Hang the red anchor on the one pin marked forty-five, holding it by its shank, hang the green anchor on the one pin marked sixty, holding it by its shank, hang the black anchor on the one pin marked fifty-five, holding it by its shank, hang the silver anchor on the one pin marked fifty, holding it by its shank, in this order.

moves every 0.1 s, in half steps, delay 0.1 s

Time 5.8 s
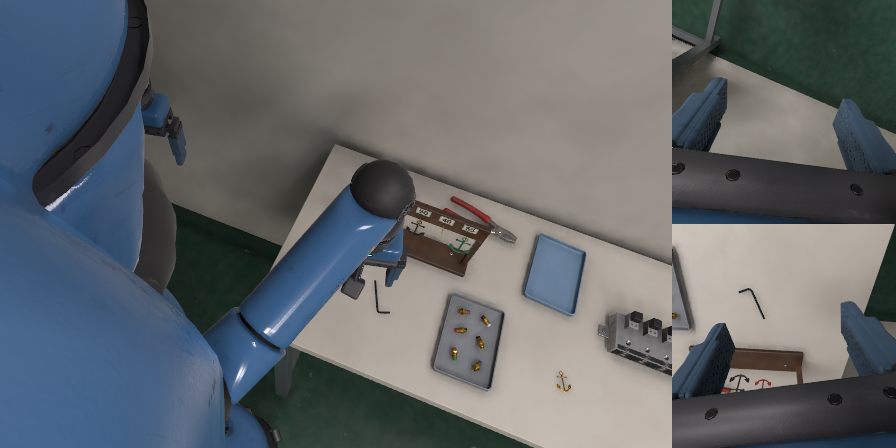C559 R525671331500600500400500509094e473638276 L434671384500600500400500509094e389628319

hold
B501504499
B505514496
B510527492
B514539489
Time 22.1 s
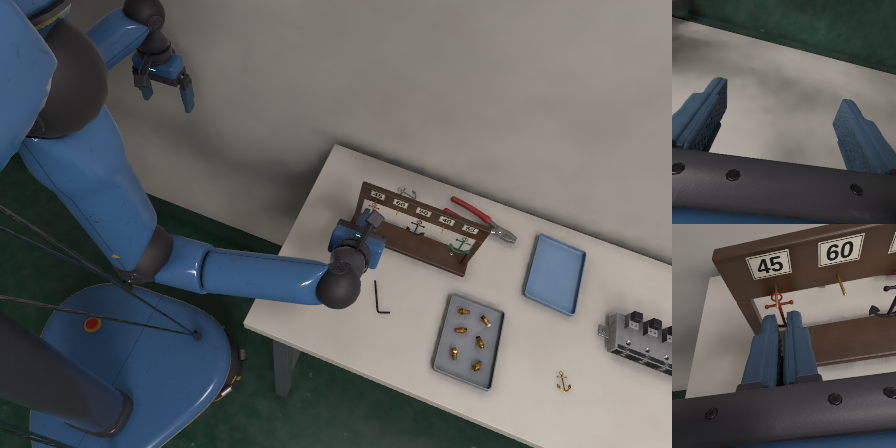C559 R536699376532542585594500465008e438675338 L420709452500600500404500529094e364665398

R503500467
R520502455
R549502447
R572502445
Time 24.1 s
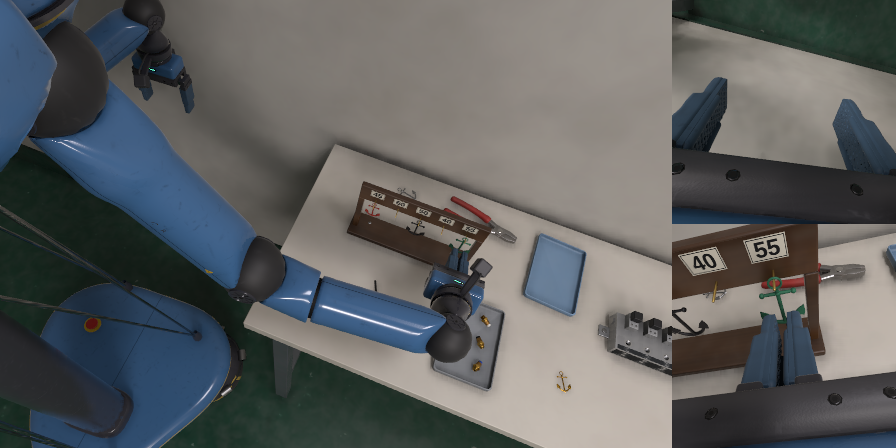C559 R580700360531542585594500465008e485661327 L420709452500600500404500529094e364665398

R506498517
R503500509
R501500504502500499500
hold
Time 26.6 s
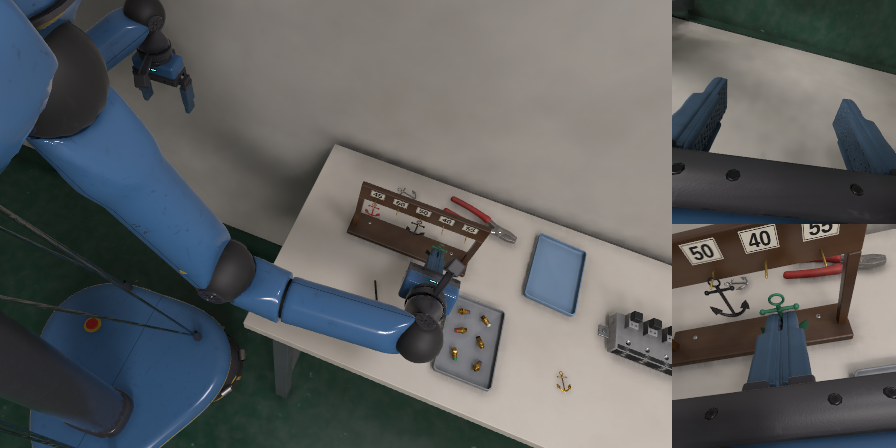C559 R563699359532542585594500465002e464671331 L420709452500600500404500529094e364665398

R423500540
R440500540
R464500536
R483500529500500500500
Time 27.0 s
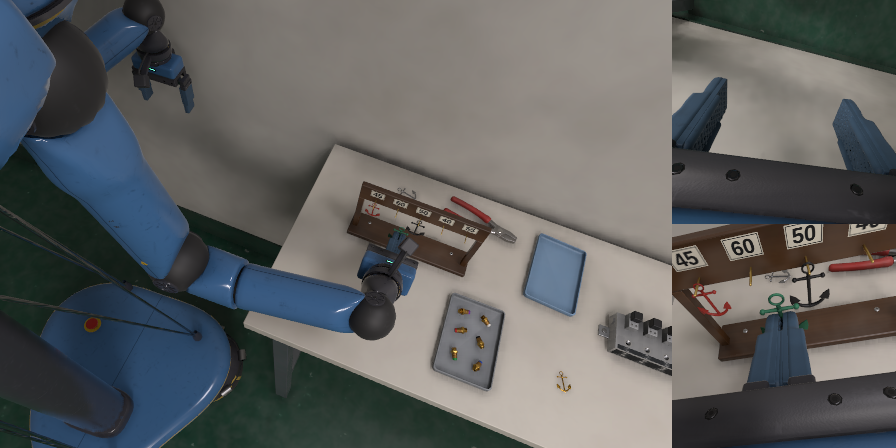C559 R547699367531542585594500465002e450674335 L420709452500600500404500529094e364665398

R495500517
hold
hold
hold
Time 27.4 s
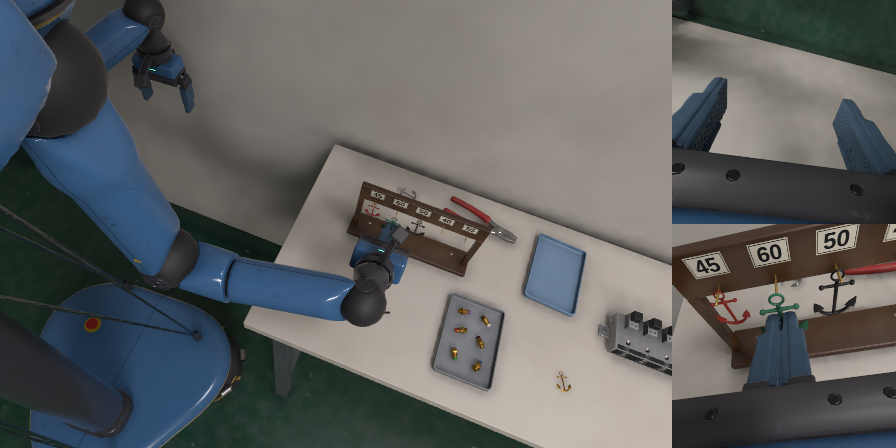C559 R546699370531542585594500465002e449674336 L420709452500600500404500529094e364665398

hold
R501500504
R503500508
R504500511
R505500515
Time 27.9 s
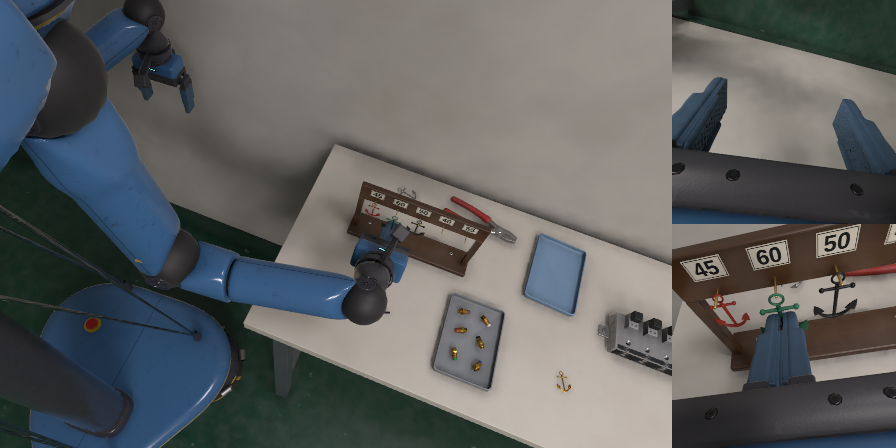C559 R547699372531543585594500465002e450674336 L420709452500600500404500529094e364665398

R503498516
R504498511
R502502506
R501504502
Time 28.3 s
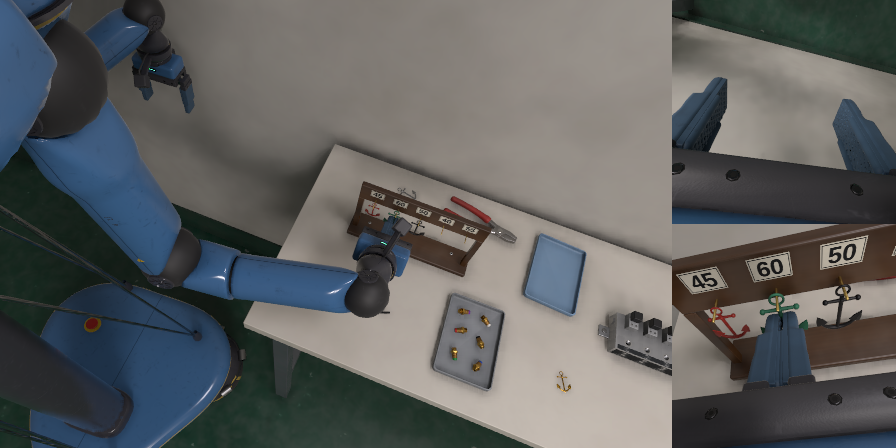C559 R548699375531543585594500465002e450674336 L420709452500600500404500529094e364665398

hold
R500500500
hold
hold
R500500500500500500510
R500500500500500500507
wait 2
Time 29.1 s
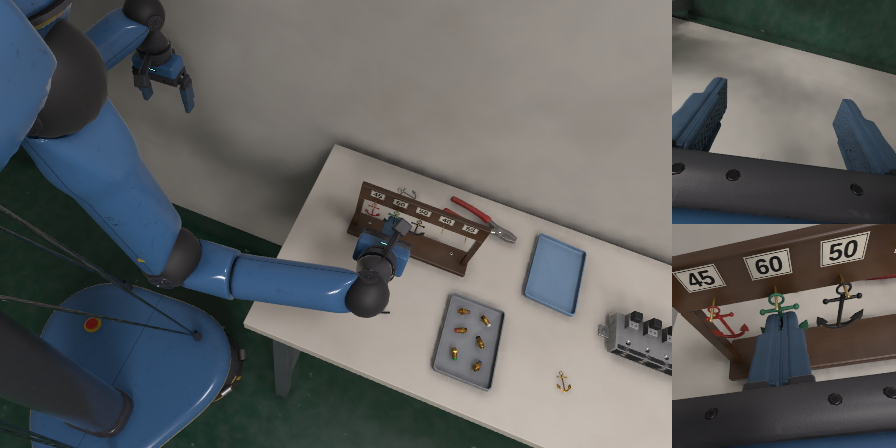C559 R548700375531542585594500465003e450674336 L420709452500600500404500529094e364665398

hold
hold
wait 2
R498498494
R496498489
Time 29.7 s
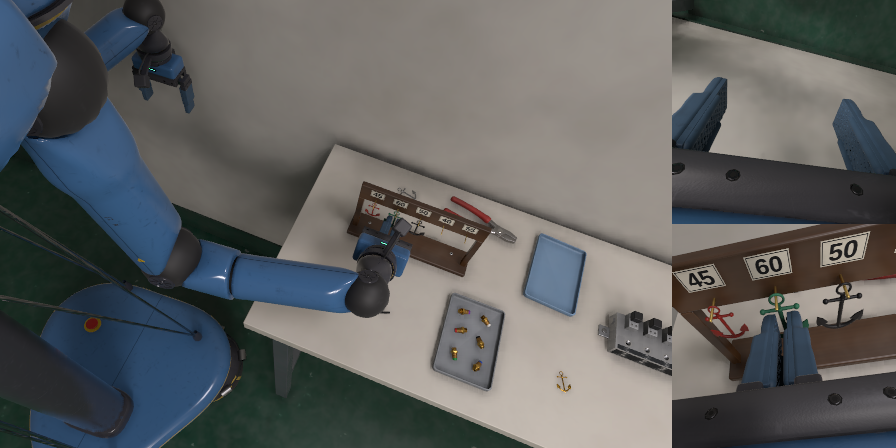C559 R548700374531543585594500465008e450674336 L420709452500600500404500529094e364665398

R492500484
R493500479
R505500473
R520498467
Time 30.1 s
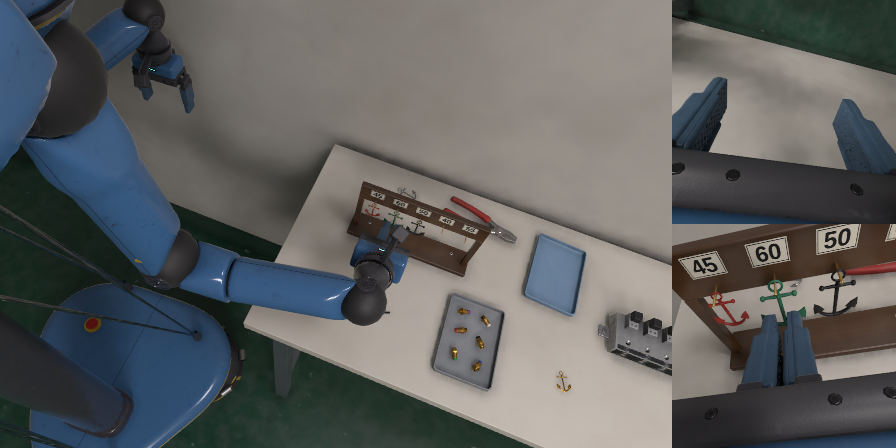C559 R547700370531542585594500465008e450674335 L420709452500600500404500529094e364665398

R534498469
R539500473
R535498484
R526498495500500500500
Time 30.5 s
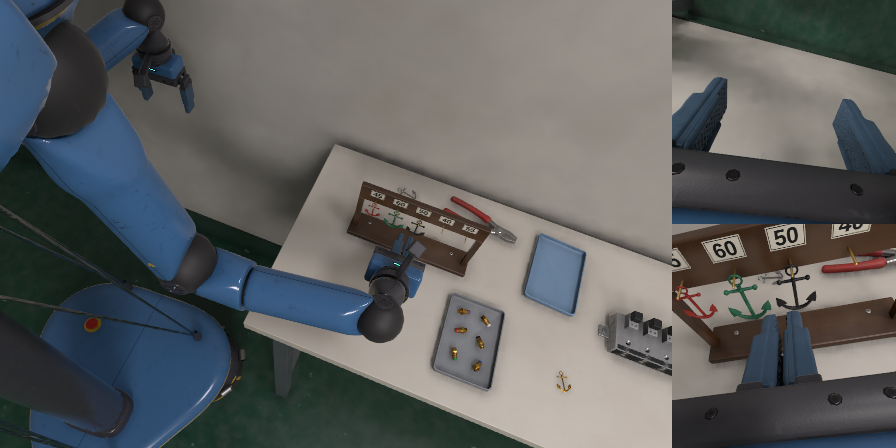C559 R555699364531542585594500466008e459673333 L420709452500600500404500529094e364665398

hold
R503498501
hold
hold
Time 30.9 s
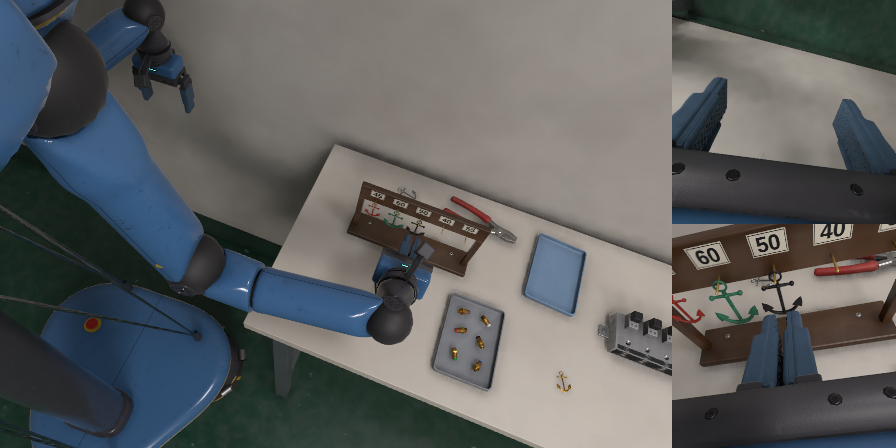C559 R556699364531542585594500466008e460672333 L420709452500600500404500529094e364665398

R503500509
R507500521
R509500525
R507500521
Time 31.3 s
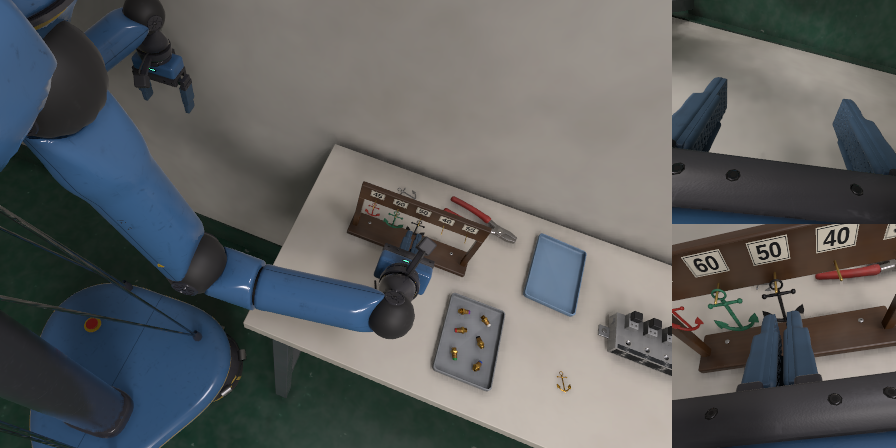C559 R558699368531542585594500466008e461672333 L420709452500600500404500529094e364665398

R506500517
R504498511
hold
hold
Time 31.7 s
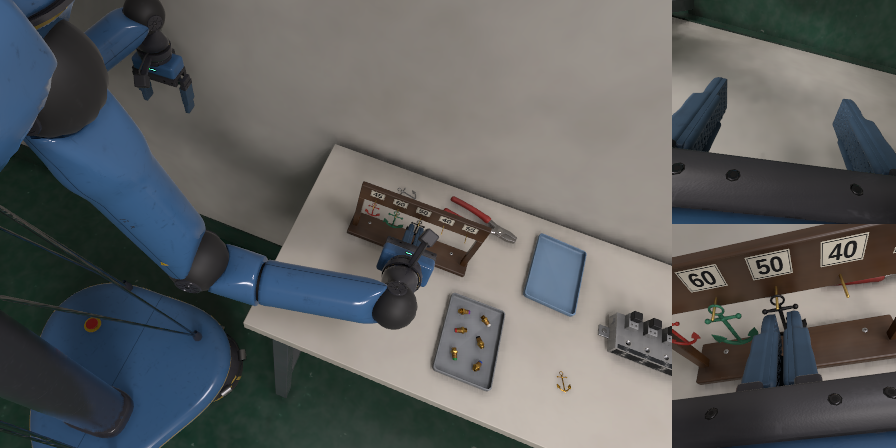C559 R559699370531542585594500465008e462672334 L420709452500600500404500529094e364665398

R500500500502500499492
hold
hold
hold
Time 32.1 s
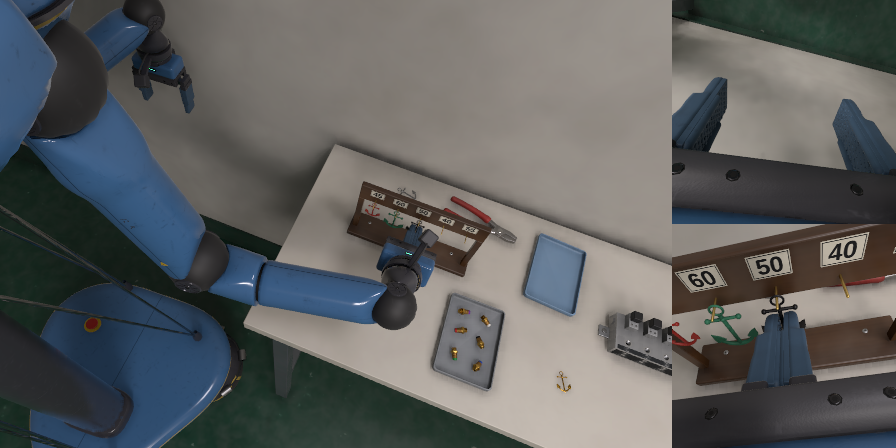C559 R559699370531542585594500465002e462672334 L420709452500600500404500529094e364665398

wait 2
R499496498
hold
R497496492
R496498489
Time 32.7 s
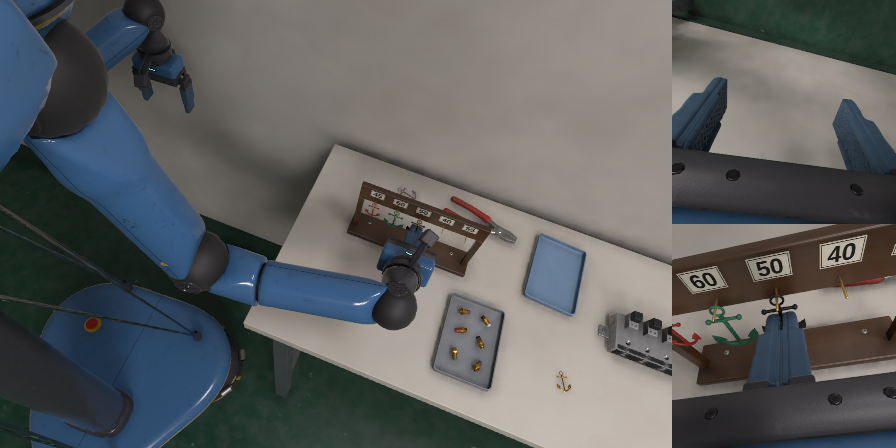C559 R559699370531542585594500466001e461672334 L420709452500600500404500529094e364665398

R494500483
R495500479
R507500472
R524500466498500501500
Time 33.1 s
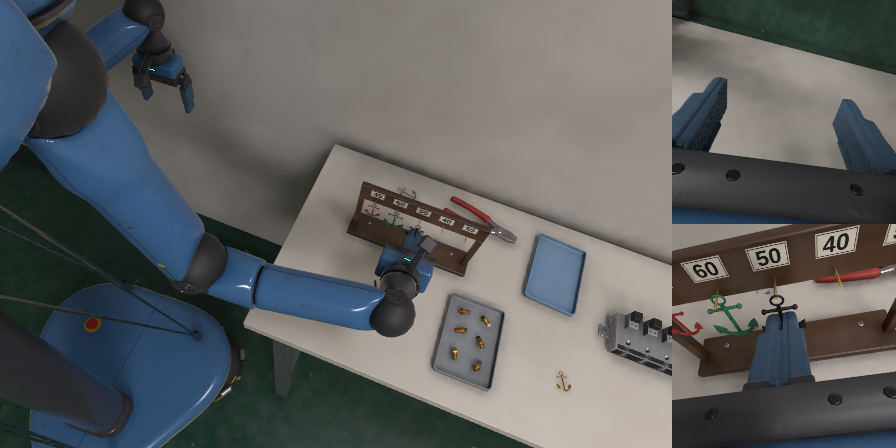C559 R558699366531542585594500465001e462672332 L420709452500600500404500529094e364665398

R551498463
R570500465
R573500472
R564500484
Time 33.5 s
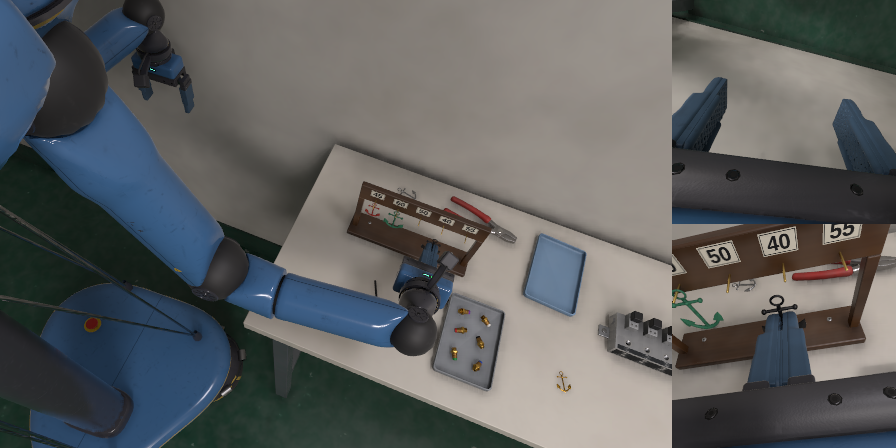C559 R570699358531542585594500466001e477666328 L420709452500600500404500529094e364665398

R548498498
R530498506
R513500506
R503500503
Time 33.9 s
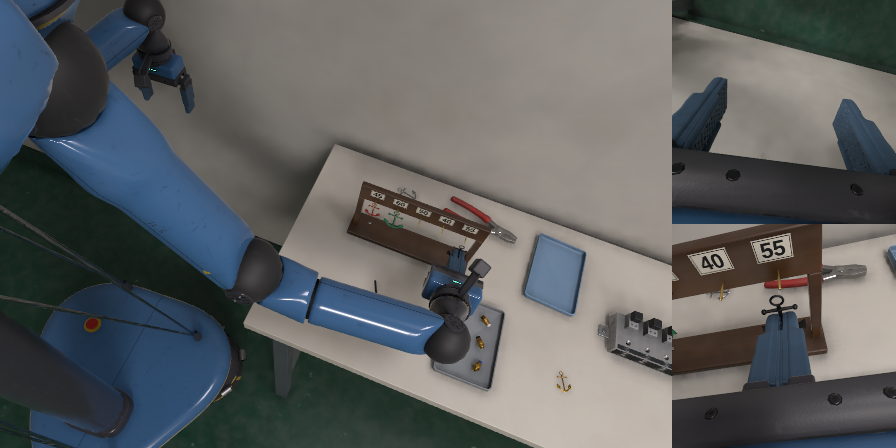C559 R579699358531542585594500466001e484662327 L420709452500600500404500529094e364665398

hold
hold
R501498504
R503498509
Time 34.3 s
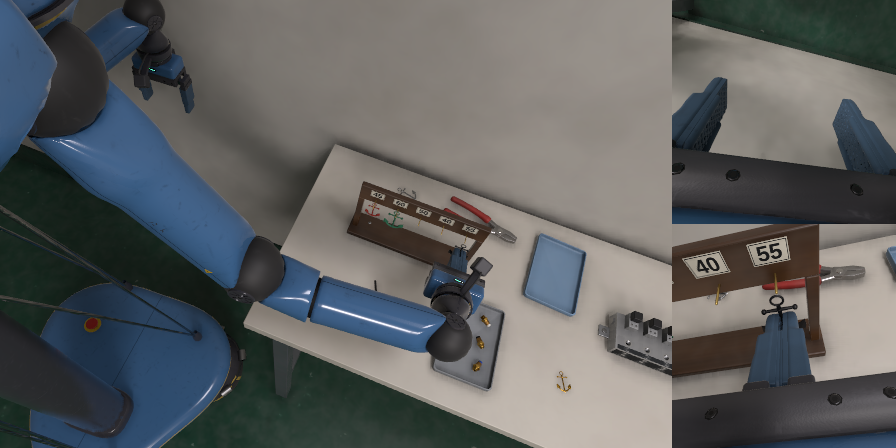C559 R579699359531542585594500465001e484662327 L420709452500600500404500529094e364665398

R505498513
R505498515
R505498513
R504500511
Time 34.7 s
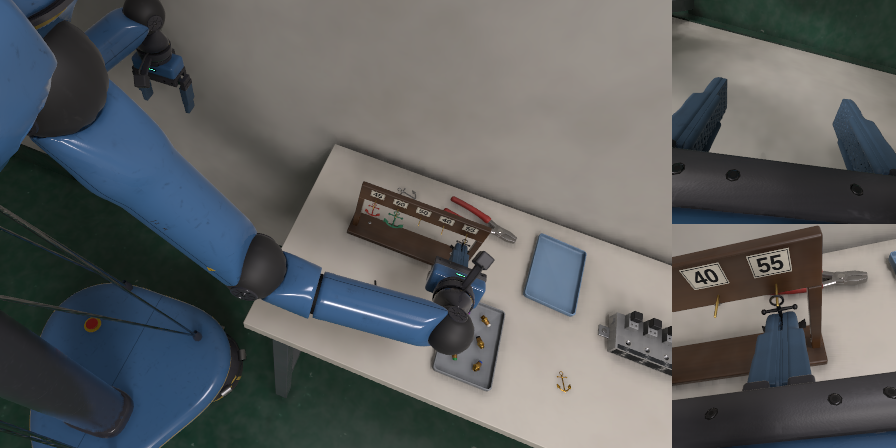C559 R581699362531542585594500465001e485661328 L420709452500600500404500529094e364665398

R503502508
R501502502
R500502500
hold
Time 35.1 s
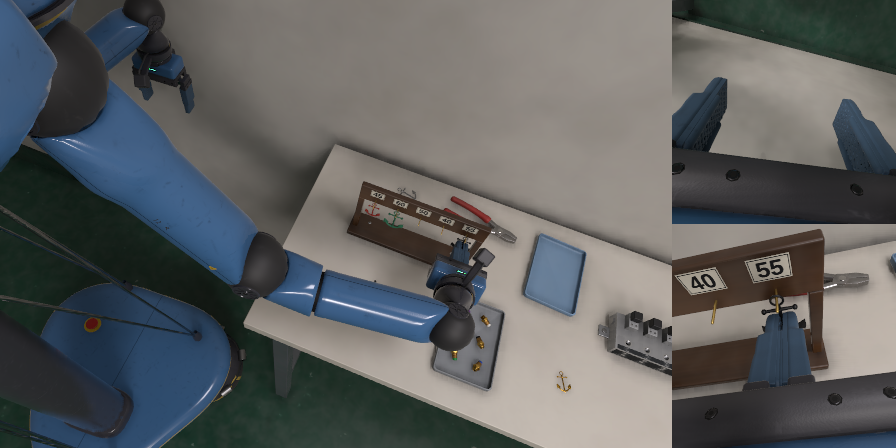C559 R581699363531542585594500465001e485661328 L420709452500600500404500529094e364665398

hold
R500500500500500500510
R499500498500500500507
hold
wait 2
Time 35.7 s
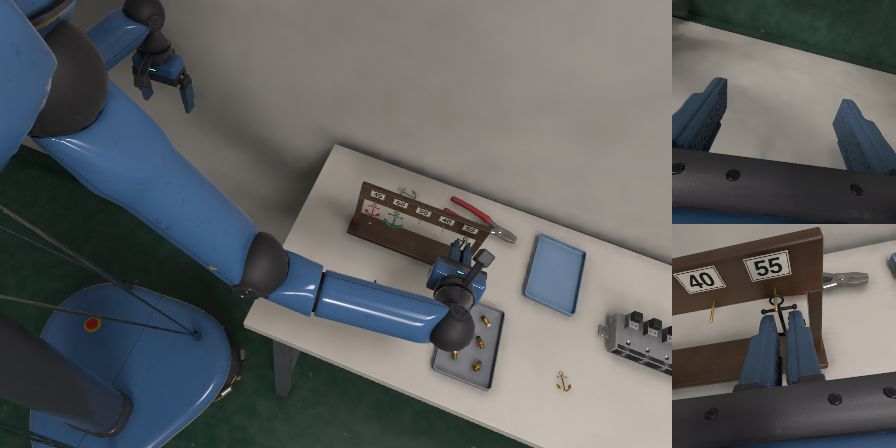C559 R581699362531542585594500465007e485661328 L420709452500600500404500529094e364665398

hold
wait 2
R499498496
R497498491
R492500484
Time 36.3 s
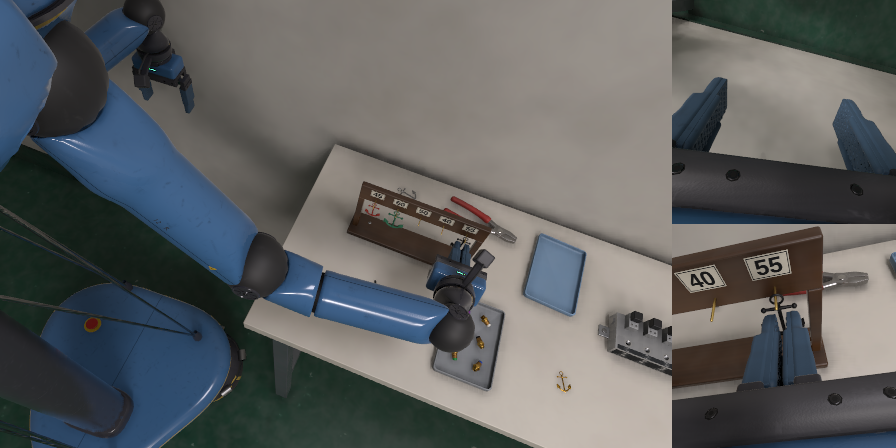C559 R581699361531542585594500465007e485661328 L420709452500600500404500529094e364665398

R490496478
R491478474495500498500
R489456474489498493500
R482440479481494488500
